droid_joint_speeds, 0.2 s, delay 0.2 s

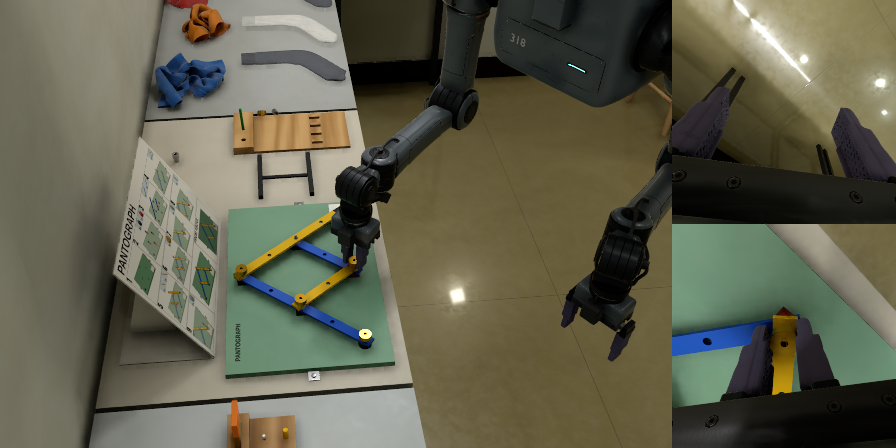R joints -5 1 -10 98 -3 -94 -3, 397 -184 60, 0 -1 -100, -28 96 -1, 24. L joints -31 -3 9 130 14 -99 -23, 242 308 128, 0 0 -100, 0 100 0, 94. Torso joints 537. Base. Camera 1176 670 1220, -48 -56 -67, -76 65 0

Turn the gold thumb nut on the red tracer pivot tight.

[0.07, 0.06, -0.27, -0.06, 0.92, -0.02, 1.36, 1.00, 0.00, 0.00, 0.01, 0.00, 0.00, 0.00, -0.01, 0.00, 0.000, 0.000, 0.000, 0.00]
